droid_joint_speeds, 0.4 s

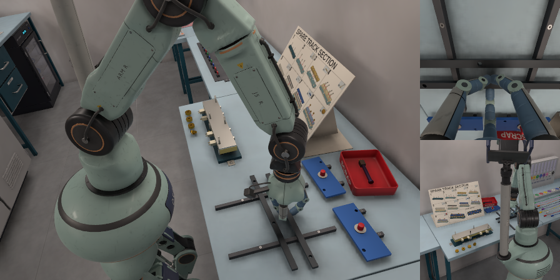R joints 25 32 118 6 25 -91, 380 -183 24, 0 1 -100, 48 87 0, 7, tips 0 -5 147, 5 4 148, -20 12 146. Torso joints 308. Base. Camera 179 -620 677, 7 77 -63, 97 -20 -13

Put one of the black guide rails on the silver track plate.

[0.00, -0.04, 0.00, -0.01, 0.03, 0.01, 0.97, 0.000, 0.000, 0.000, 0.000, 0.000, 0.000, 0.000, 0.000, 0.000, 0.000, 0.000, 0.000, 0.000]
